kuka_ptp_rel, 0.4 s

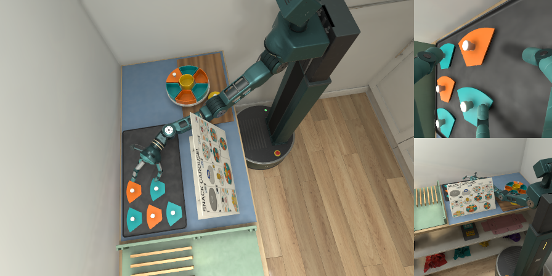R joints -22 60 39 77 -24 106, 772 377 51, 55 58 -60, -43 -42 -80, 112, tips 0 -64 153, 55 32 153, -56 32 152. Torso joints 496. Base. Camera 434 668 1117, 1 -37 -93, -99 14 -6

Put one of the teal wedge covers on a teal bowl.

PTP_REL {A1 -0.28, A2 -1.50, A3 2.31, A4 8.57, A5 2.02, A6 -7.72}
GRIP(114.8)
SET_middle({middle_x 1.1, middle_y 0.1, middle_z 0.3})
